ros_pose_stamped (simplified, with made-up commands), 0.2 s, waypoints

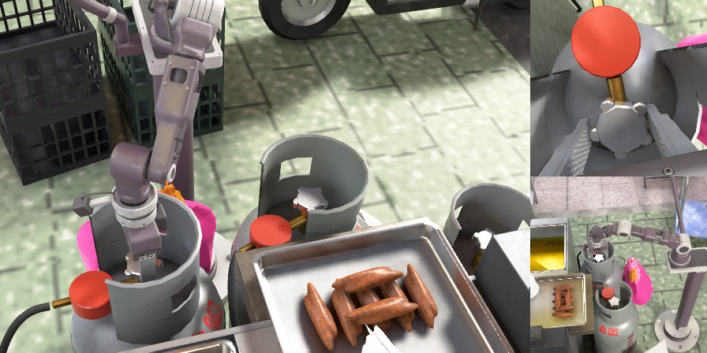R 573 -161 -8, 1 0 -100, -99 -11 -1, 63. Camera 1288 -208 948, -66 24 -71, 28 96 6
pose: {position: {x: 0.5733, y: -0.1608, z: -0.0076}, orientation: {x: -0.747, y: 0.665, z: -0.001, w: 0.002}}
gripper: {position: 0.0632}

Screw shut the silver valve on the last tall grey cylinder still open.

pose: {position: {x: 0.5732, y: -0.1610, z: -0.0076}, orientation: {x: -0.606, y: 0.796, z: -0.001, w: -0.002}}
gripper: {position: 0.0531}
